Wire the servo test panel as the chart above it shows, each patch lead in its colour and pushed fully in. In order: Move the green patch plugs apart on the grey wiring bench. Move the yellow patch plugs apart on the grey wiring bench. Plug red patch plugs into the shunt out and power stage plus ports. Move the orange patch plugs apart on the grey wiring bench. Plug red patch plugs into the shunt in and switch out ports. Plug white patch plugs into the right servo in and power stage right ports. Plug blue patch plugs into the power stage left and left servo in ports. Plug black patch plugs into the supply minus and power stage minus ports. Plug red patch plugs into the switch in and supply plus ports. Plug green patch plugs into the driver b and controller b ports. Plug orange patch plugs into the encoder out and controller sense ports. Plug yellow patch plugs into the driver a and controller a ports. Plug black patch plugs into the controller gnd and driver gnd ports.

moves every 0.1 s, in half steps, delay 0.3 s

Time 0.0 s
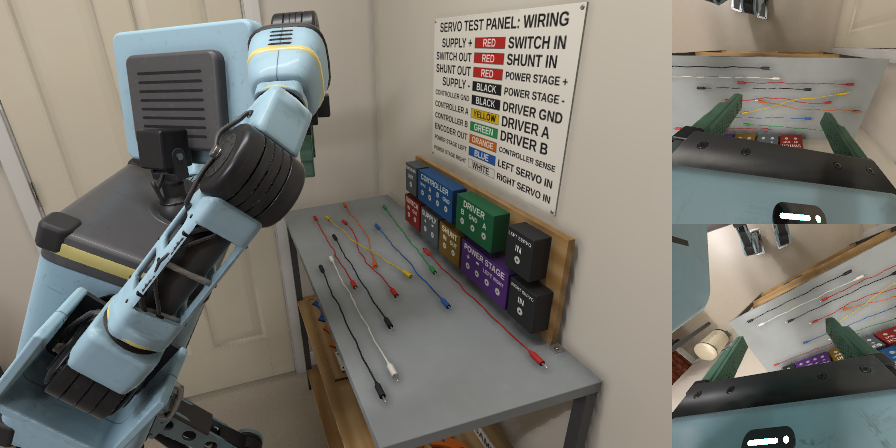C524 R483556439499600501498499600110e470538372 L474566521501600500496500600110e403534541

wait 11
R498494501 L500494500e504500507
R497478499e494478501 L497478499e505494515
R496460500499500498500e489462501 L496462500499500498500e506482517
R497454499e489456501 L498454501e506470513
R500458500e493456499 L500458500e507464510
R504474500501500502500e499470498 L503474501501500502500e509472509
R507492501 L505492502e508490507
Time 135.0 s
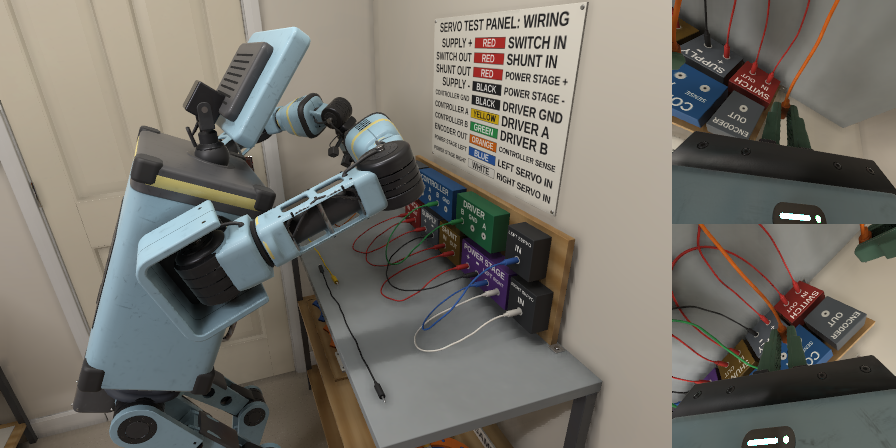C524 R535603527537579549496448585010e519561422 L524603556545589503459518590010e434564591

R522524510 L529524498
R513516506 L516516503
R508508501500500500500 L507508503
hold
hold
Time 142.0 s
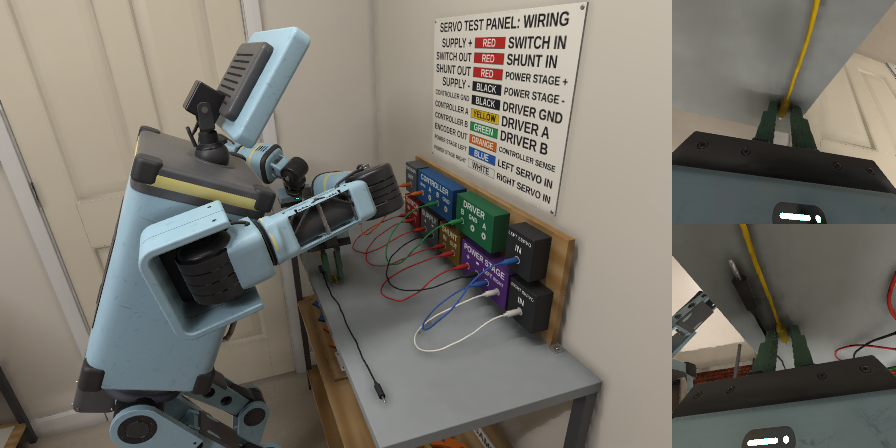C524 R488649489513590458596500530020e512573446 L451649599487590542405500470020e388583604

R500502500500500500480 L500504500500500500480
hold
hold
L502504501
hold
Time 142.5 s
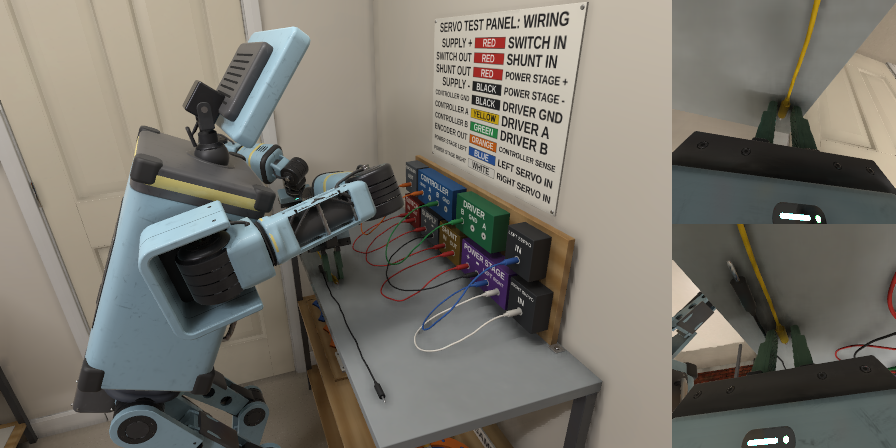C524 R488649489513590458596500529015e512573446 L451649599487590542405500470020e388583604

hold
R499492502 L501494498e497494501
R498478504e495482502 L500480496e495488502
R496456505500498500500e494466499 L501456492
R496438505500496500500 L503438484500504500500
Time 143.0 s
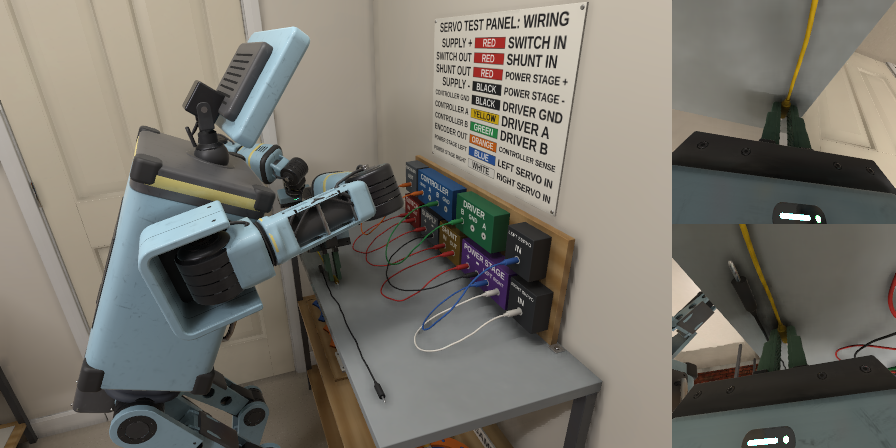C524 R488649489513590458596500529011e512573446 L451649598486590542405500470011e388583604

R507430499500492500500 L516430474500510500500
R521430492500484500500 L533428464500518500500
R538436482497476501500e504454467 L552434451500526500500
R554438476498468499500e500436454 L567438442500534500500
R561442470500464500500e504444445 L576442437500538500500
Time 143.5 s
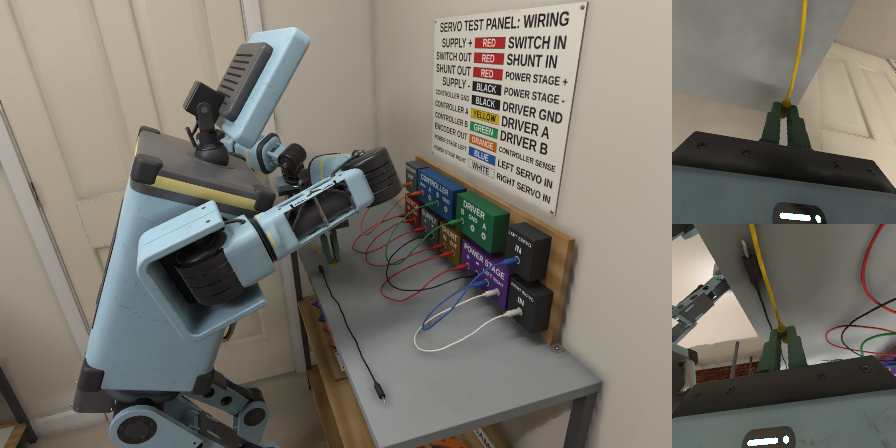C524 R489633489516590460594500535011e511563443 L454633593490590543403500477011e390578604

R562442468500464500500e509460439 L578442436500540500500
R564446469500464500500e513474436 L579444434500540500500
R566448470500462500500e512478433 L580448432498540499500
R566454468500460500500e510480432 L582454431499542497500
R568460469500460500500 L583460429501544498500
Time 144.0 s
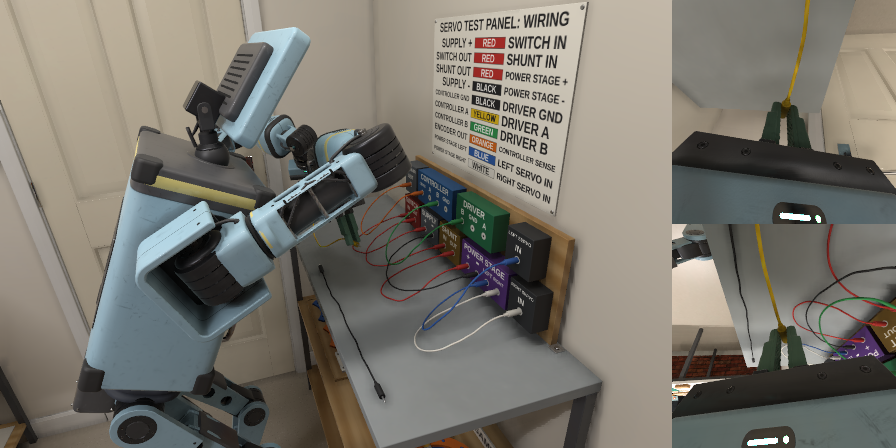C524 R503618482526590465580500560011e512552432 L472618578503590544400500508011e406569602

R571464468501458498500 L587464427501544498500
R572470466499458497500 L587470427500544500500e568472460
R572472466498456499500 L587472425500546500500e565472456
R572474466500456500500 L587472425501546498500
R572478466500456500500 L588478423499546497500
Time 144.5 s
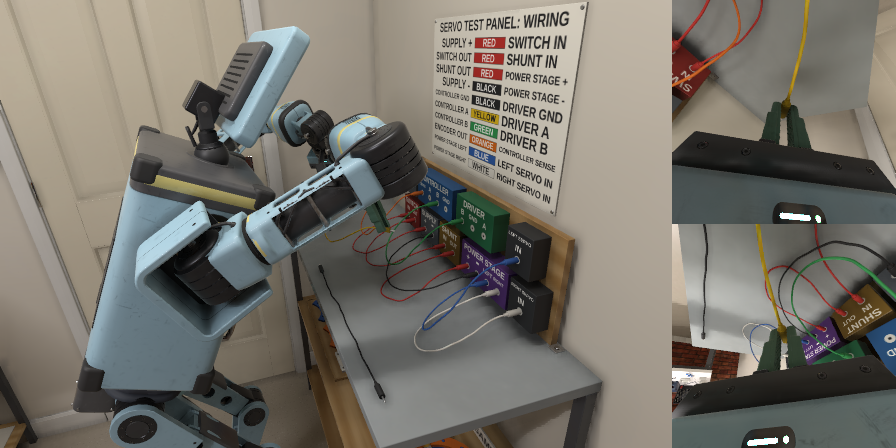C524 R521607474537590478552500585011e515548413 L494607559520590539411500545011e426560594

R569488467500456500500 L588490423499546497500
R570496470501456498500 L588496423499546497500
R569502467501458498500 L588502423501546498500
R568506469500458500500 L587506425501544498500
R567510471500460500500 L584510428499542497500e552510446
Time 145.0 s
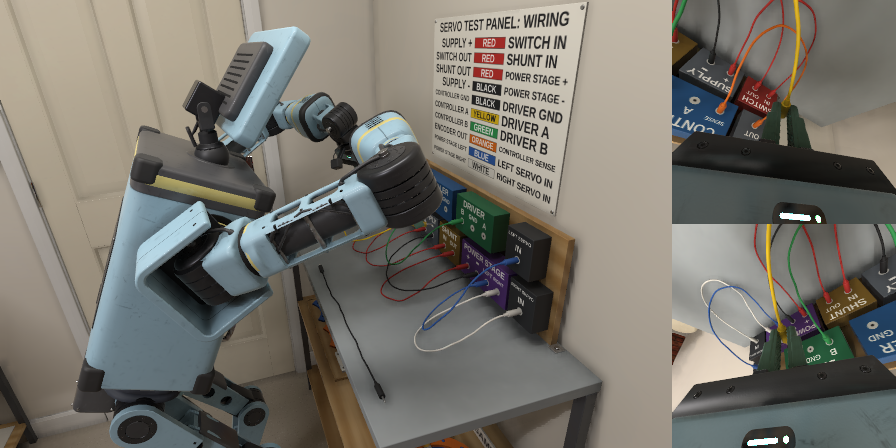C524 R541602464543590494514500599011e517551392 L518602539534590527438500578011e444556581

R561516476500468500500 L575516443499536497500
R550522485500476500500 L563522460501526498500
R539524495501484498500 L546526481501514498500
R528526501 L530526496498506499500
R516516503 L516518503498502499500
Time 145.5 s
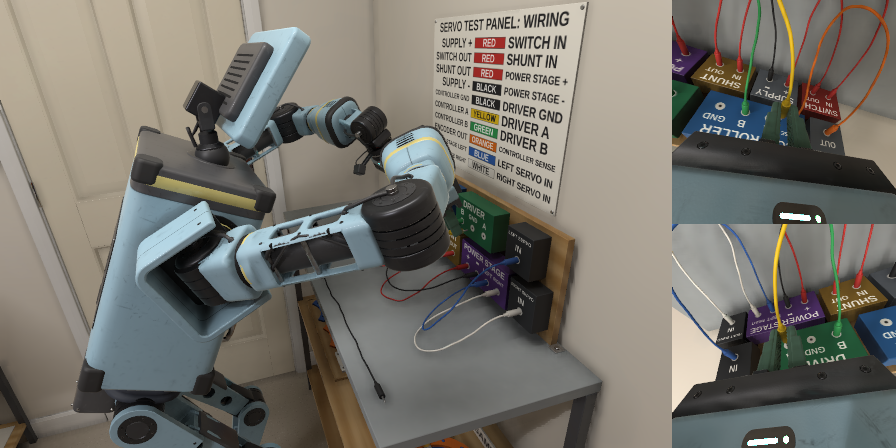C524 R558605457542590509480500598011e516560378 L539605520542590513470500596011e459559567

R507508503 L508508506
L503502503
hold
hold
hold
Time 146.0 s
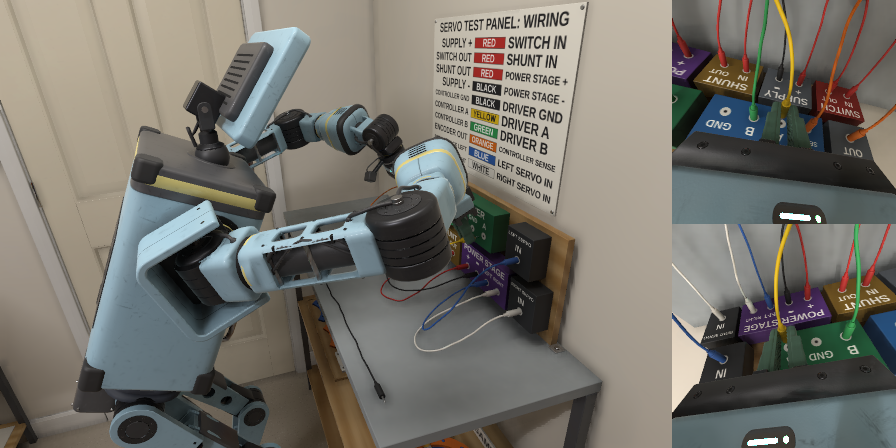C524 R563609457543590511475500597011e517563377 L545609519543590510475500597011e463563563

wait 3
R504500502 L503500503
R505498502 L508500506
R508498501 L510500507
R508498501 L509500504
R510500502 L509500504
R509500504 L511500505
